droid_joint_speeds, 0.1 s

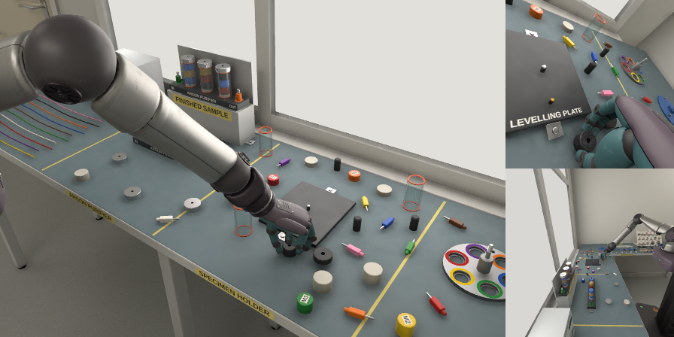R joints 56 74 35 85 53 -25 -80, 578 -305 18, 0 0 -100, 83 -55 0, 23, tips 15 26 124, 24 64 125, 7 64 126, -9 40 58, -21 40 53. Torso joints 784. Base. Camera 103 -806 665, 51 66 -55, 78 -63 -4

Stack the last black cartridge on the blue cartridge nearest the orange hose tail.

[0.01, -0.14, 0.00, 0.10, 0.10, 0.01, -0.02, 0.91, 0.007, 0.017, -0.006, 0.000, 0.000, 0.000, -0.008, -0.011, -0.008, 0.000, 0.000, 0.000, 0.000, 0.000, 0.000, 0.000, 0.000, 0.000, 0.00]
